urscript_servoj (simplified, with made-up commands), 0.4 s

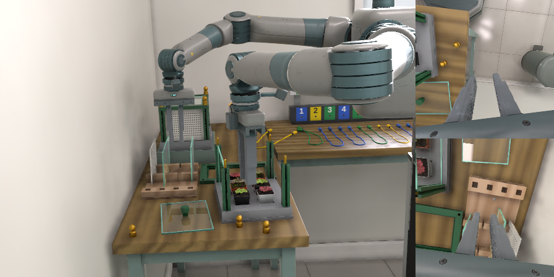R joints 98 13 -109 77 -79 75 -38, 685 -36 175, 1 0 -100, 99 16 1, 20. L joints 94 76 -97 132 -91 87 -102, 422 388 194, 0 -1 -100, -38 93 -1, 33. Torso joints 785. Base. Camera 334 1522 586, 15 -96 -25, -99 -14 -5
right: servoj([1.7098, 0.2353, -1.9029, 1.3475, -1.3736, 1.3015, -0.6678])
right: rq_move(215)
left: servoj([1.6348, 1.3331, -1.6868, 2.3106, -1.5954, 1.5152, -1.7751])
left: rq_move(190)
set_torso([0.785])
set_base([0.000, 0.000, 0.0000])

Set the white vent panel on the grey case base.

right: servoj([1.6514, 0.2596, -1.8887, 1.0356, -1.3648, 1.3350, -0.9718])
left: servoj([1.6346, 1.3340, -1.6870, 2.3102, -1.5953, 1.5152, -1.7764])
set_base([0.000, 0.000, -0.0001])
